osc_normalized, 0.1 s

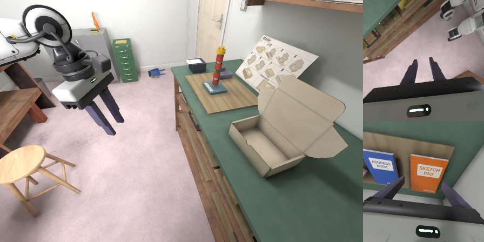R -3 -845 60, -36 -9 -93, 24 -97 0, 127. L 466 188 222, 1 -13 -99, -97 25 -5, 40. Base. Camera 152 -3 535, 72 -3 -69, -3 -100 0

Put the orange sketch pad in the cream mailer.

[-0.001, -0.001, -0.040, 0.000, 0.000, 0.000, -0.98, 0.000, 0.000, 0.000, 0.000, 0.000, 0.000, 0.38, 0.000, 0.000, 0.000]
